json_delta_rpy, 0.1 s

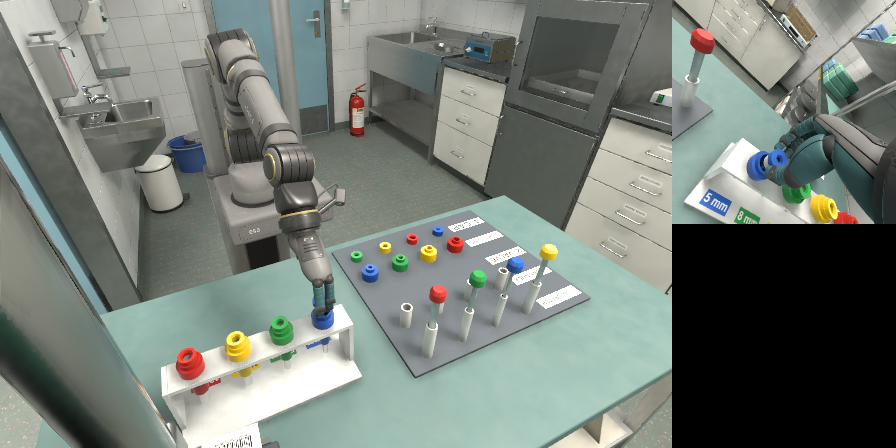R 592 -15 165, 0 0 -100, 99 -14 0, 21, tips 13 21 104, 18 55 106, 3 54 105. Base. Camera 972 -144 595, -75 32 -58, 41 91 -3

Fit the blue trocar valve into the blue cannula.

{"arm": {"position": {"x": -0.1, "y": 0.2, "z": -2.5}, "grip": 0.07}}
